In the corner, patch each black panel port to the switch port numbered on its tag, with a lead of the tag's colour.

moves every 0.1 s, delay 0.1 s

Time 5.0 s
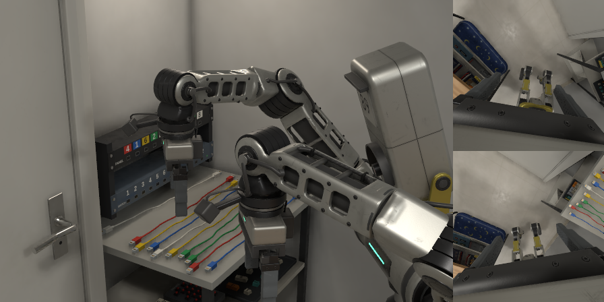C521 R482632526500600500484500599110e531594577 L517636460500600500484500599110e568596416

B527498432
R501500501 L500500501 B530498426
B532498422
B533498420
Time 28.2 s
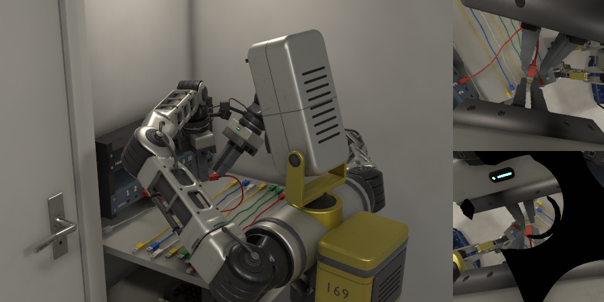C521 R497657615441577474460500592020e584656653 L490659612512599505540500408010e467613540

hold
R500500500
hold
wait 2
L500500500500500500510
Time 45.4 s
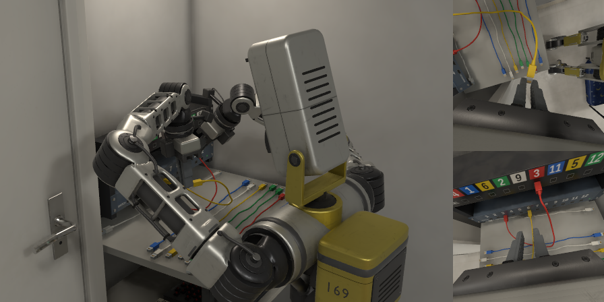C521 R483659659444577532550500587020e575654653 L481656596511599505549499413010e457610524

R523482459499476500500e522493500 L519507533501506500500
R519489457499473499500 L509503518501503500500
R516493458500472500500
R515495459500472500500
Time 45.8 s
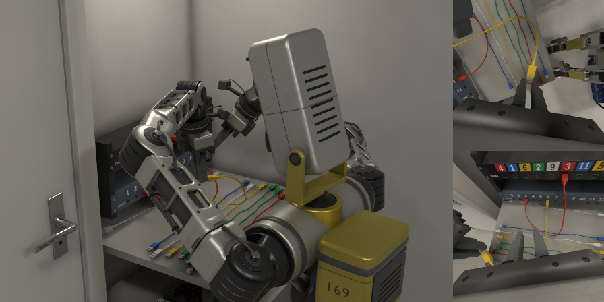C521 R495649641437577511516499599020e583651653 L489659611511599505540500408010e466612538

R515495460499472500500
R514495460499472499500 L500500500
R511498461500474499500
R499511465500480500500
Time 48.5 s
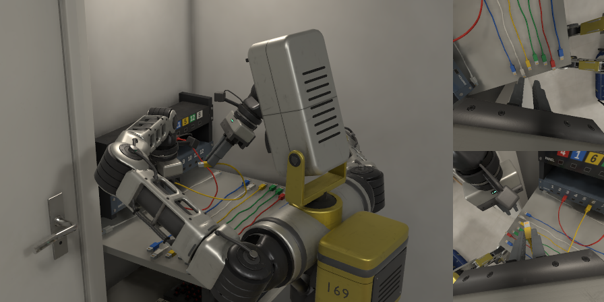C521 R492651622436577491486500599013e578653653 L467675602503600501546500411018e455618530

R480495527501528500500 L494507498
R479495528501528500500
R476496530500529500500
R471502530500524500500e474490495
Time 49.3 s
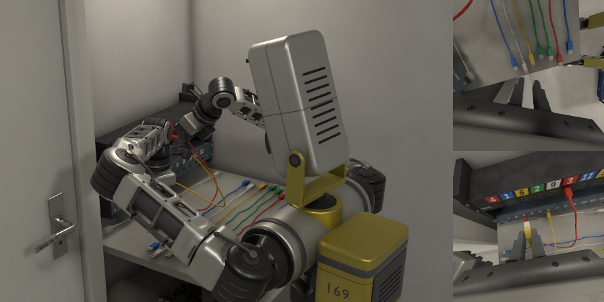C521 R469652646446577533552500586013e557646650 L464680601500600500548500412018e454620529

R475509516
R484505510501499501500
hold
hold
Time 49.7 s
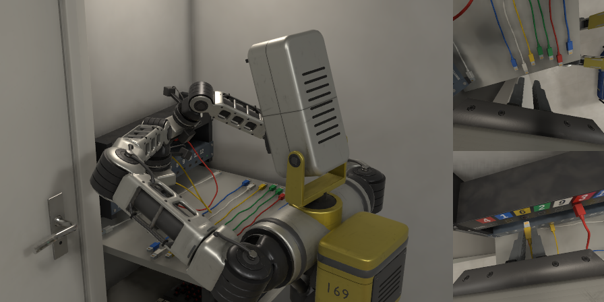C521 R458657653446577534552500585013e550648647 L464680601500600500548500412018e454620529

hold
R498500501
R495500502500500501500
R493499503500500502500
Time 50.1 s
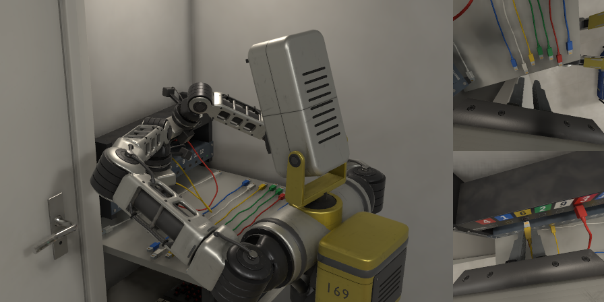C521 R458657654445577534552500585013e550648647 L464680601500600500548500412018e454620529

R493500504
R494500504
R494499504
R494500503
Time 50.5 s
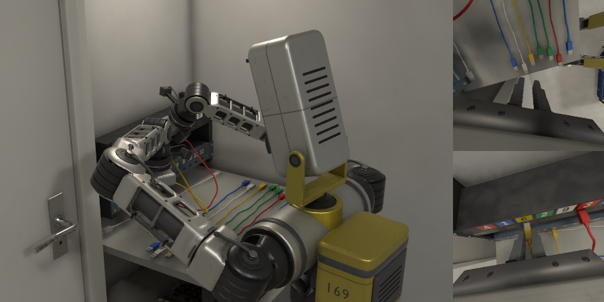C521 R455657655444576534552501585013e549648646 L464680601500600500548500412018e454620529

R494500503
R495500503
R494500504501500501500
R493500504
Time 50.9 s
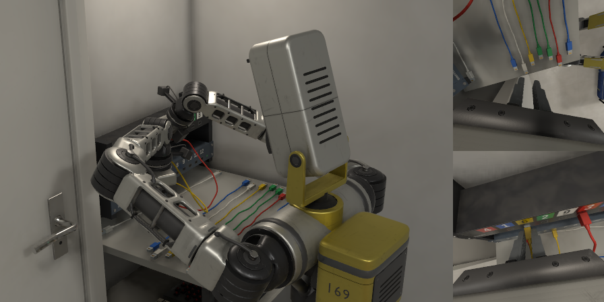C521 R454657656445577533552500585013e548648646 L464679601500600500548500412018e454620529

R493500504
R493500505
R493500505
R493500505
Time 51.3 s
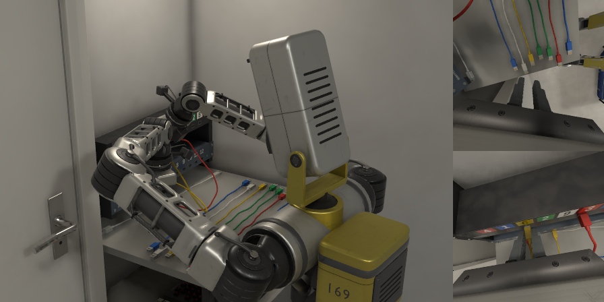C521 R453657656445577533552500585013e547647645 L464679601500600500548500412018e454620529

R492500505
hold
hold
hold
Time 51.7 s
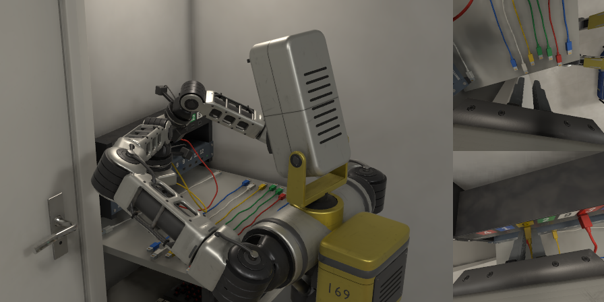C521 R453657656446577533552500585013e546647645 L464679601500600500548500412018e454620529

R492500505 L498501505502505497500
L498501510504512494500
R496500502 L498502515508517493500
R501500500501500502510 L498502517512521493500
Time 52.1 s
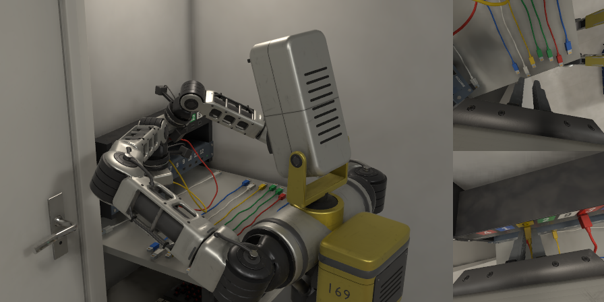C521 R453657656446577533552500585013e546647645 L464679603506600505537502407018e453622529

R501500499501500502507 L498502517516522496500e489511491
R502498498 L499501517518521500500
R509488494 L500500516518520505500
R518477492500500499500 L500501516518519508500
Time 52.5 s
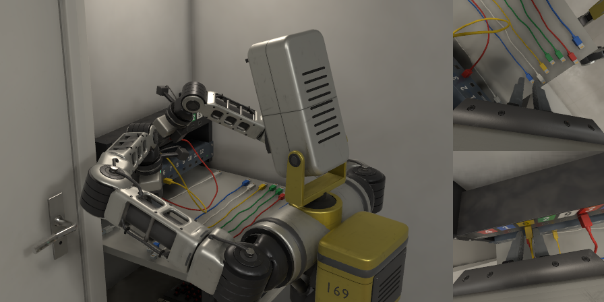C521 R453656656444576534552500585020e547648646 L463680611513596524507524403018e448627526

R532471499499500499500 L500500515518517512500
R543473512 L499501514517516515500
R548485529 L499500513515515518500e499494494
R547497541 L499502513512513520500
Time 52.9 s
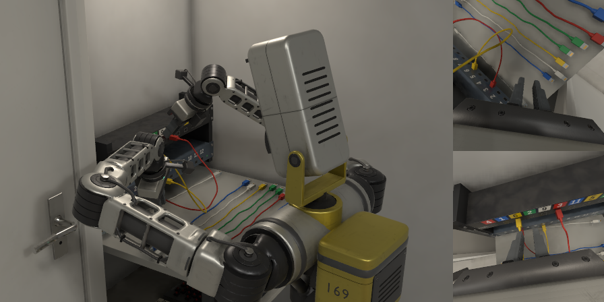C521 R465646656445576534552500585020e555644649 L463680616506590543481543412018e446629522

R546504547e545506509 L495505514511509523500
R546505548 L490510516509505525500
R547504548 L484515518507501526500
R546505548 L480518519505497526500
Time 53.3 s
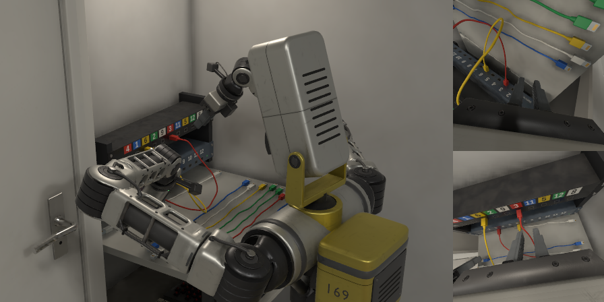C521 R485646675445576533552501585020e573647653 L460683622484581557453545424018e447626523

R542512548 L479520519502495526500
R536522547501500501500 L479519518499493527500
R521537541502500503500e526512497 L480518517496493526500
R506551533503500503500 L482516516494492525500
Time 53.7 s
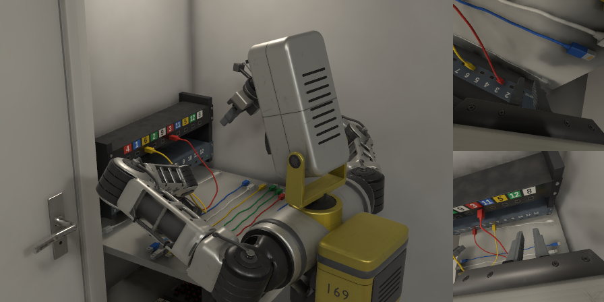C521 R503651696444576533552501585020e587651653 L452691630452567557444526422018e455628536

R494559525502500502500 L486513513493493520500e525519531
R488562520500500500500 L491510509493495514500e517522522
R484562516498500496500 L494505503496497507500e507514510
R483560513496500493500
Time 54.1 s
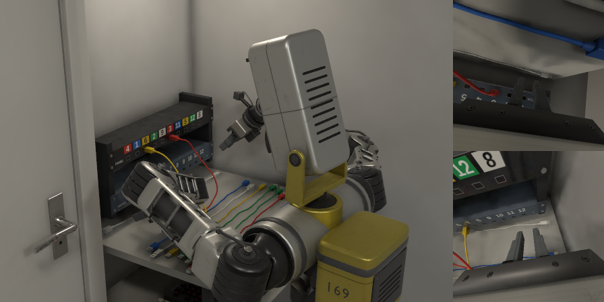C521 R501678709443574534552500586020e591658652 L446697636429554545447501415018e465635549

R486549509496501493500 L499500500
R490536506497501495500 L500500500500499500500
R495519503
R499506501499500499500 L500500500500500500500
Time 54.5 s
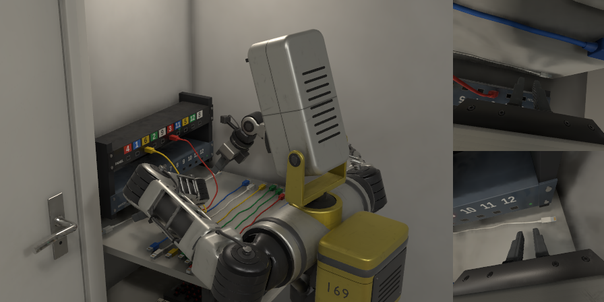C521 R496697712449581531552500585020e581663652 L445697636428553544448500414018e465636549

L500500500
hold
hold
hold
R489508506502500502500 L492504504e497510500
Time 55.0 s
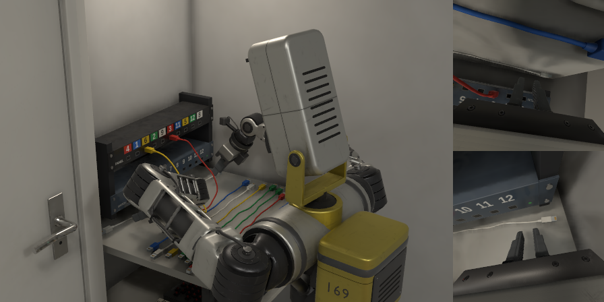C521 R496697712450581530552501585020e580664652 L445697636428553544448500415018e465636549

R478515512504500504500 L483509510e496520501
R473516516503500504500 L473513516
R475510516502500503500 L469513519
R483507511 L473509517
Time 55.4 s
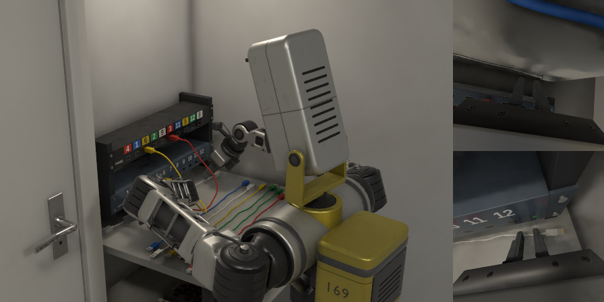C521 R487703717446577533552500585020e572666651 L437701640428554544448500414018e465643550

R491508505 L480506513
R497504502 L489504508
R500501500 L496505503
R506500496 L505504498
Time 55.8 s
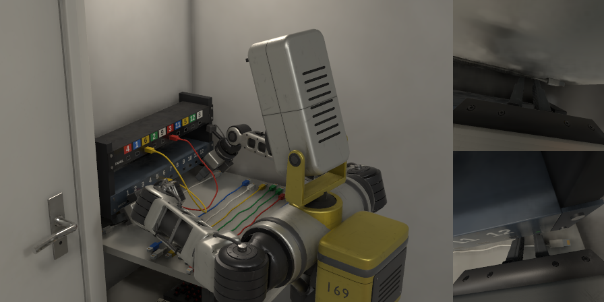C521 R483705719445577533552500585020e564666650 L429704645428554544448500415018e468650553

R513500492 L512502492e491501495
R517500491 L519500488499500499500
R517500490 L522500486498500497500
R516500489 L524499485497500496500
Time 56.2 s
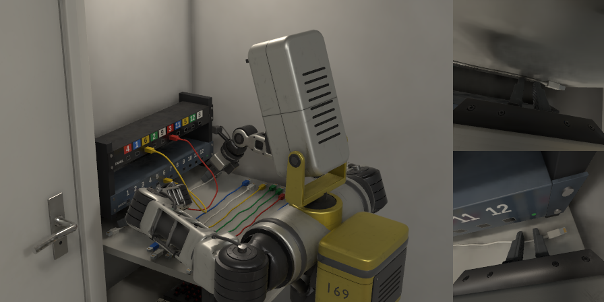C521 R489705716446577534552500585020e572668651 L435705641429555544448500415018e465650551

R517500489 L525500484497500495500
R517500489 L525501484497500494500
R517500490 L524501484496500494500
R515500490 L524500486496500495500
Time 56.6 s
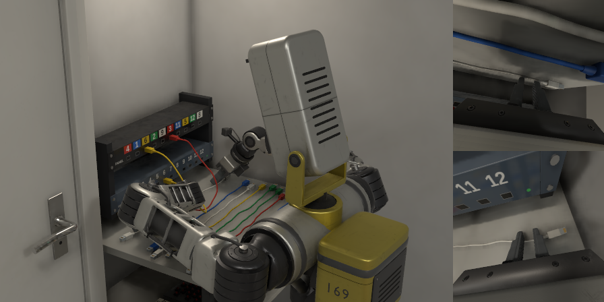C521 R496705712445577534552500585020e583668651 L446705635433562541448500415018e462646548

R513498491 L521498487497499495500
R508486495500500500500e510491501 L512487492
R502475500500503500500e503487502 L503475497501499497500
R500476503500513500500e498490502 L501473496507497491500
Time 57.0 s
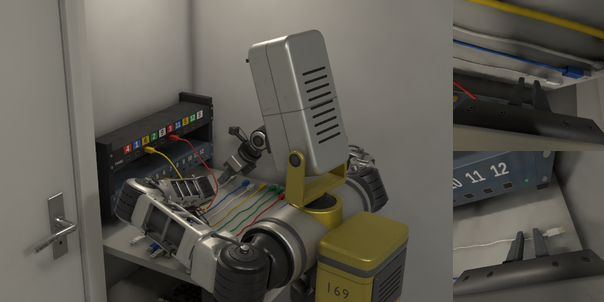C521 R501701709446577534553500585020e590667651 L453701631436567539448501414018e460643547

R502487503500522500500 L503480491512493484500
R502495502500527500500 L504486489514491480500e479496476
R503498503500528500500 L505489489514490478500e480499476
R503499503500528500500 L506490489513489477500
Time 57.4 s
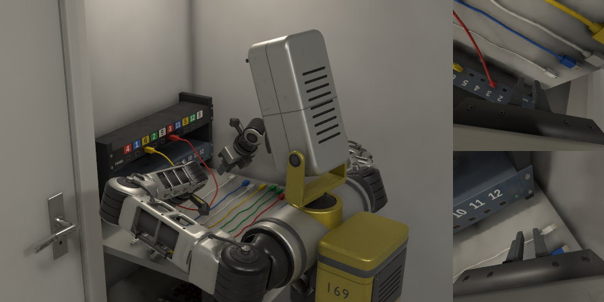C521 R501696710459577550577500564020e589664652 L455693627449573545460527412018e454639539

R504499503500528500500 L506491488511488477500
R504499502500528500500 L506490487508488477500
R504500502500528500500 L506489487506487477500
R504500502500528500500 L506490488505486477500
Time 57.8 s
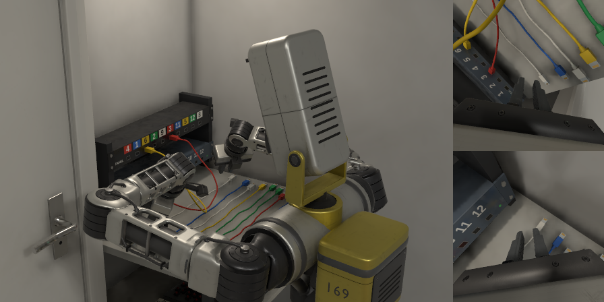C521 R503695711482577562596500528020e580665652 L457688622466580550490549414018e447641530

R504499502500528500500 L506491488503485477500
R504499502500528500500 L503492489501484477500
R504499501500528500500 L500496491500484478500
R504500501500527500500 L494502494498483479500
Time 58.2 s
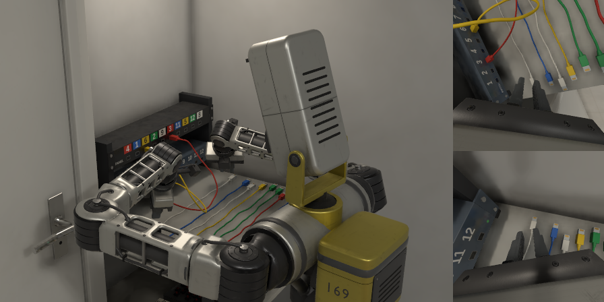C521 R504695712505577564600500492020e568665651 L459684617481586548522551417018e444643524

R503499501500526500500 L489507496497482480500
R503499501500523500500 L487509497495481481500
R502499500500517500500 L487509498494480482500e501505502
R501500500500509500500 L488509498493479484500e503502507
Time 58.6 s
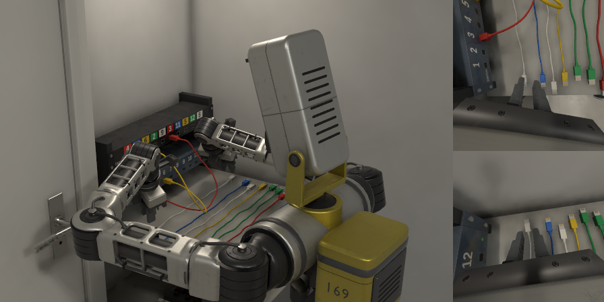C521 R506695713531577556588500452020e553663647 L455687615498592540561533428018e443647522

L487510498491479485500e504502507
L486510497490478487500
L487509497490478489500
L490508498492482492500
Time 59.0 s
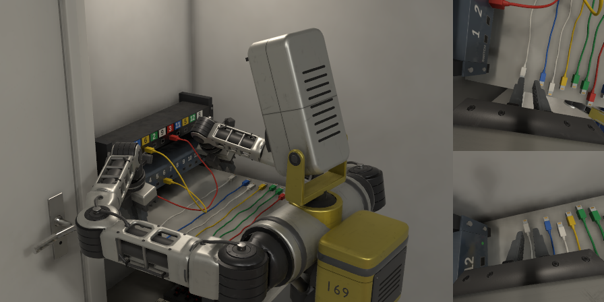C521 R506695713533577555585500448020e549661646 L449691614507596529586510449018e444648526

L492506499494487495500
L495503499496493498500
hold
hold
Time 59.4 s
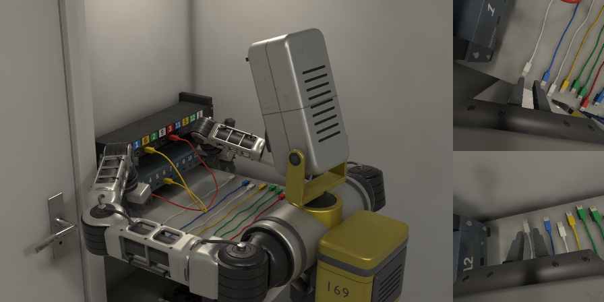C521 R506695713533577555586500448020e549661646 L446693613509597522593500463018e446649529

R502507505 L496501500497505502500
R503514510501501500500 L492504501495509503500
R503520512 L494519503496508502500
R503520512 L498533503498504501500
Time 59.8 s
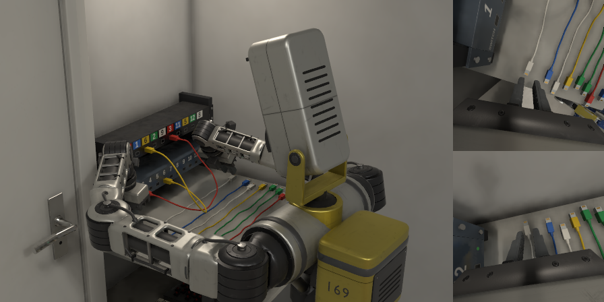C521 R507699715534576555585500447020e549662645 L444695614508598517590500456018e448648532

R503516509 L501532503
R503511506 L501519502
R501506502 L500508501
L500503500
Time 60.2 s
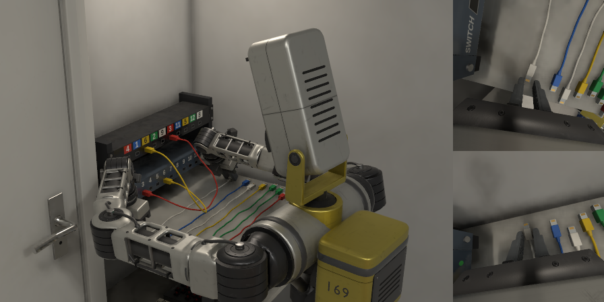C521 R508705719534576555585500447020e546664644 L445706615508598516589500454018e449654534

hold
R500499500500500500480 L500500500500500500482
hold
hold
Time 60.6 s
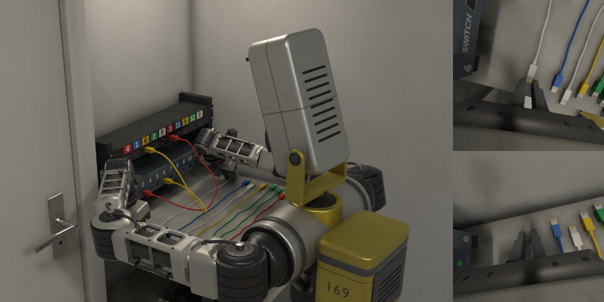C521 R508705719534576555585500448013e546664644 L444706615508598516589500454013e449654534

R500500500
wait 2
R503486497 L504486499
R507473494500499500500 L509472496500501500500e496484497
R516470488500497500500 L518468490500502501500
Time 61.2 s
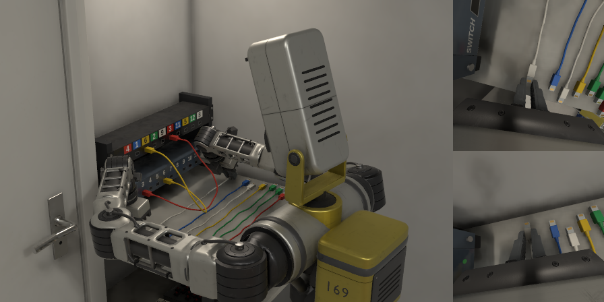C521 R508703718534576555585500448013e547664645 L445704614508598516589500454010e449653534

R523476483500495500500e546500516 L524473486500502500500
R528479480500494500500 L528476483500503500500
R534479475499492500500 L534475479500504499500
R539478471499490500500 L541474475499504499500e493486485
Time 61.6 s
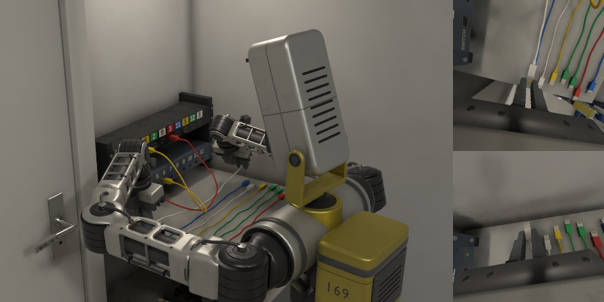C521 R519691711529576558589501455013e565663651 L456691608508598516587501451010e446647529

R536477468499486499500 L543472476499506500500e497484492
R528475466499480499500 L542471480499508500500e500484496
R510477470499475499500 L533473489500508499500
R493480476500473500500 L521477498500508499500
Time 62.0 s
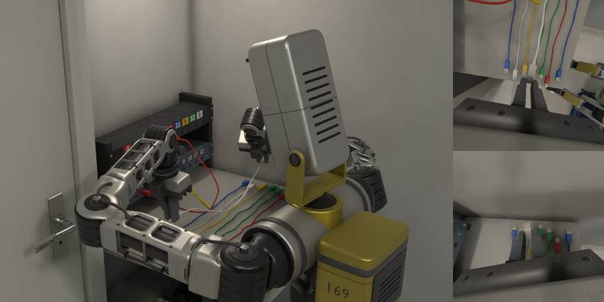C521 R532680697514576563598500478013e590661652 L474679599509598515582501443010e444641525

R481483481499472500500 L513480504499509500500
R478484483499471500500 L511481506500509500500
R478483483500471500500 L511481506500508500500
R479483482500472500500 L510481506500508500500
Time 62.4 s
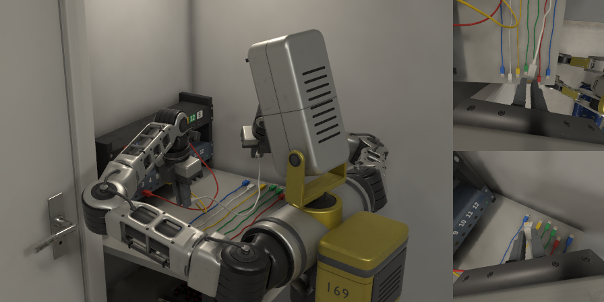C521 R525673689487577563598500520013e598658651 L480670601512598513574500433010e447637529

R478484482500472500500 L510480507500509500500
R478484482500472501500 L511481507500509500500
R478484483500472501500e505493499 L511481506500508500500
R478485483500472500500 L511481506500508500500
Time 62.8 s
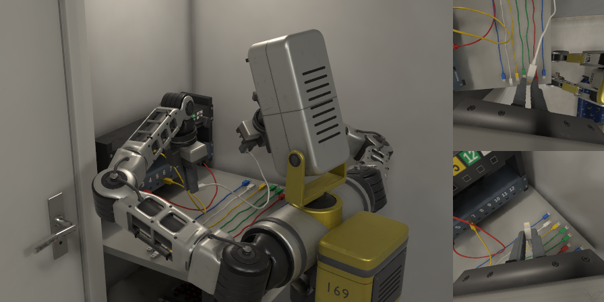C521 R516666681463576553582500558013e601657650 L484662604513598511565500424010e451632534

R473494489500474500500 L509482505500508500500
R465507497500477500500 L508485505501507500500
R463520506500484500500 L505490504500504500500
R467528512500492500500 L502495502500502500500
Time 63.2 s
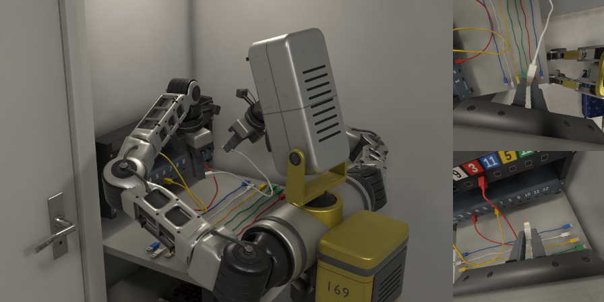C521 R503665677446576536556500583013e597656651 L488654606514598510556501417010e456628537

R471531516
R472532517
R473531518
R473531518
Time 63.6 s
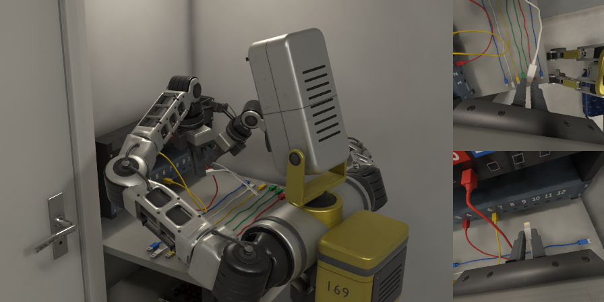C521 R490678684445576533552500585013e587662652 L488654606514598510556501417010e457627538

R476523516
R480513513
R488505508
R495501504
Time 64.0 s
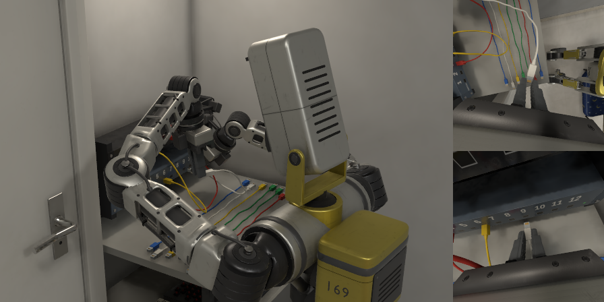C521 R480687690445577534552500585013e577666651 L488654606514598510556500417010e457627538

hold
hold
hold
hold
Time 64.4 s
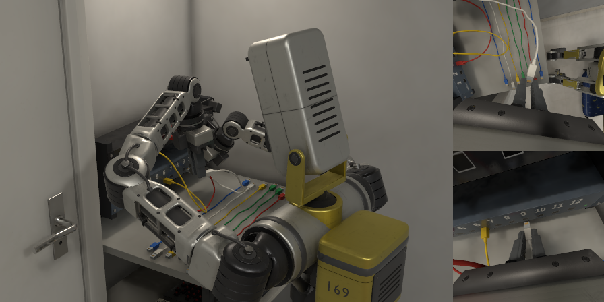C521 R480687690445576534552500585013e576666651 L488654606514598510556500417010e457627538

hold
R498500501
R495501503500500501500
R493501504
R492501505
R491499505
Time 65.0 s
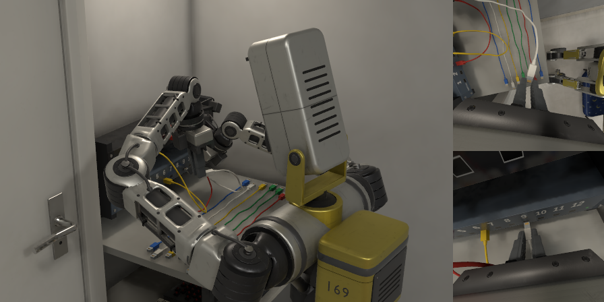C521 R478687691444576534552500585013e574666651 L488654606514598510556500417010e457627538

R492500505
R493500505
R494500504501500501500
R494500504
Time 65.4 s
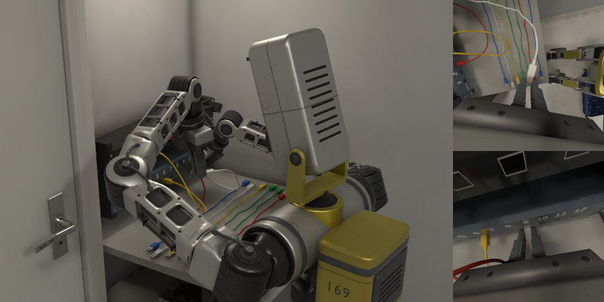C521 R476687693445577533552500585013e571666651 L488654606514598510556501417010e457627538

R493500504
R493500505
R493500505
R493500504
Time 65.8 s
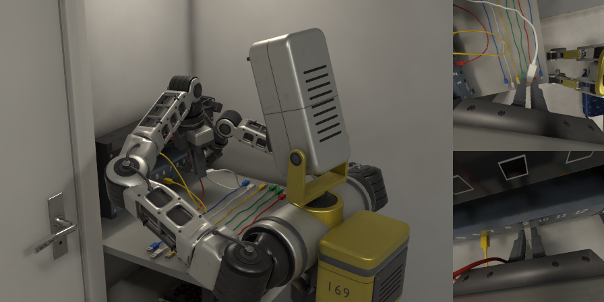C521 R475687693445577533552500585013e570666651 L488654606514598510556501417010e457627538

R493500504
R492500505
hold
L499501501
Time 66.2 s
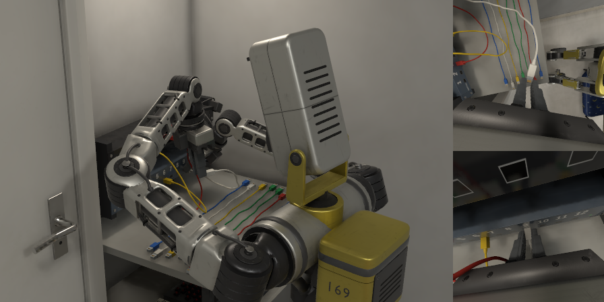C521 R475687693445577533552500585013e569666651 L488654606514598510556501417010e457627538

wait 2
R491501505
hold
R496501503
R500501500502500502510
R501501499501500502507
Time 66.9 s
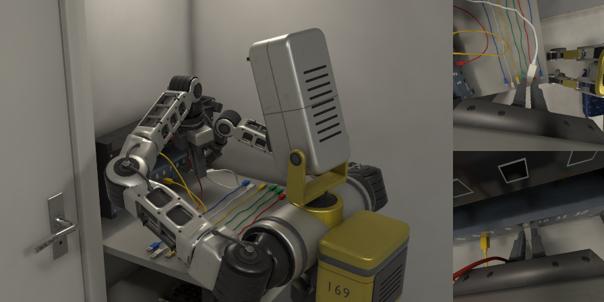C521 R475687693445577533552500585013e570666651 L488654606514598510556501417010e457627538

hold
hold
R502498499
R508489495500500499500
